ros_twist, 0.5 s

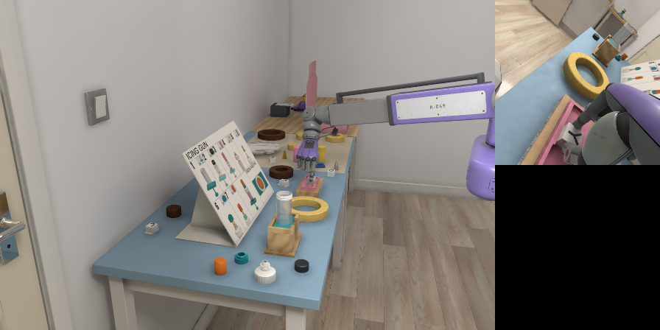R 660 -105 54, 0 0 -100, -22 98 0, 3, tips 15 31 121, 16 66 123, 7 32 70, -8 28 64, -17 31 56. Base. Camera 137 1299 597, 47 -83 -32, -87 -49 -2

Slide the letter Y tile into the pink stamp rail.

twist: {linear: {x: -0.017, y: 0.073, z: 0.001}, angular: {x: 0.00, y: 0.00, z: 0.00}}
gripper: {position: 0.000}
thumb: {thumb_x: 0.002, thumb_y: -0.003, thumb_z: 0.002}
index: {index_x: 0.000, index_y: 0.004, index_z: 0.001}
middle: {middle_x: 0.000, middle_y: 0.000, middle_z: 0.000}
ring: {ring_x: 0.000, ring_y: 0.000, ring_z: 0.000}
little: {little_x: 0.000, little_y: 0.000, little_z: 0.000}
cmd_vel: {linear: {x: 0.000, y: 0.000}, angular: {z: 0.000}}
